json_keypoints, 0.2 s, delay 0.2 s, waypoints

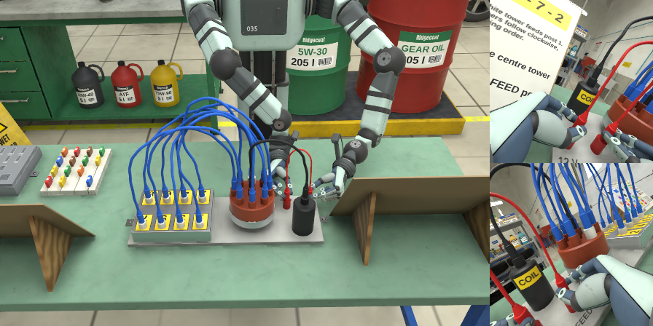R 607 53 55, 83 49 -26, 52 -86 2, 2, tips 17 29 104, 15 50 106, 6 38 53, -8 37 47. L 609 121 57, 27 -93 -25, -96 -28 1, 2, tips 15 -29 104, 15 -50 106, 5 -38 52, -9 -36 47. Base. Camera 1471 -25 856, -78 -3 -63, -2 100 -2
{"right": {"points": [506.9, -6.5, 85.9, 600.8, 62.2, 54.5, 612.2, 43.3, 54.9], "thumb": [17.2, 29.3, 103.8], "index": [15.1, 50.4, 106.0], "middle": [5.8, 37.7, 52.7], "ring": [-8.4, 36.6, 46.8]}, "left": {"points": [576.7, 233.2, 86.3, 598.2, 118.3, 56.9, 619.7, 124.6, 56.7], "thumb": [15.5, -29.2, 104.0], "index": [15.0, -50.4, 105.9], "middle": [5.2, -38.0, 52.5], "ring": [-9.1, -36.3, 47.1]}, "base": [0.0, 0.0, 0.000]}

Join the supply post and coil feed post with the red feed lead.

{"right": {"points": [504.7, -5.3, 78.7, 598.1, 62.9, 45.0, 608.5, 45.8, 45.3], "thumb": [15.0, 50.0, 94.9], "index": [17.6, 26.3, 95.0], "middle": [5.8, 37.7, 52.6], "ring": [-8.4, 36.7, 46.8]}, "left": {"points": [573.2, 232.6, 75.9, 595.0, 118.3, 44.7, 614.2, 123.9, 44.2], "thumb": [15.2, -48.5, 96.0], "index": [18.0, -26.3, 94.9], "middle": [5.2, -38.1, 52.4], "ring": [-9.1, -36.4, 47.1]}, "base": [-0.1, 0.4, 0.000]}
